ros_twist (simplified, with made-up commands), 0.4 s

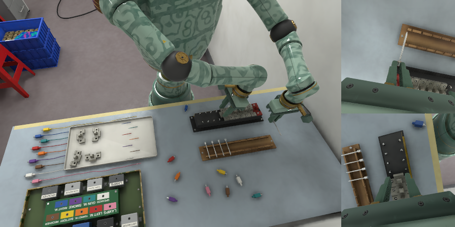R 390 69 82, -6 -28 -96, -97 26 -2, 34. L 520 224 90, 1 0 -100, -27 -96 0, 8. Base. Camera 699 -335 769, -48 23 -84, 43 90 0

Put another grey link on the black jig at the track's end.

right_twist: {linear: {x: -0.067, y: -0.220, z: 0.030}, angular: {x: 0.04, y: -0.02, z: 0.00}}
right_gripper: {position: 0.034}
left_twist: {linear: {x: -0.052, y: -0.029, z: -0.002}, angular: {x: 0.00, y: 0.00, z: 0.00}}
left_gripper: {position: 0.000}
cmd_vel: {linear: {x: 0.000, y: 0.000}, angular: {z: 0.000}}
